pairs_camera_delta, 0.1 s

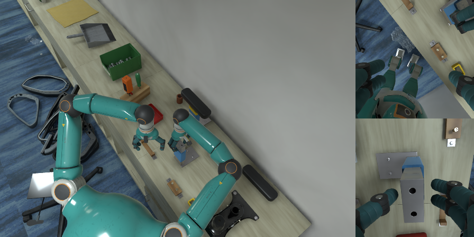R 10 130 1350, -2 59 81, -81 46 -36, 43, tips 0 -31 145, 12 29 146, -12 29 146. L -123 123 1181, -1 59 81, 100 8 -5, 84, tips 0 55 146, 12 -47 147, -12 -47 147. Base. Camera 1355, 1 -59 -81

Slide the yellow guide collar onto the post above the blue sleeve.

R: position x=+3 y=-19 z=-27 grip=+2 thumb thumb_x=+0 thumb_y=-1 thumb_z=+0 index index_x=+0 index_y=+0 index_z=+0 middle middle_x=+0 middle_y=+1 middle_z=+0 | L: position x=+33 y=+41 z=+16 rotation rx=-0.3 ry=-3.2 rz=-4.8 grip=-17 thumb thumb_x=+0 thumb_y=-8 thumb_z=+0 index index_x=+0 index_y=+11 index_z=+0 middle middle_x=+0 middle_y=+11 middle_z=+0 | base forward=+0 left=+0 turn_left=+0.0
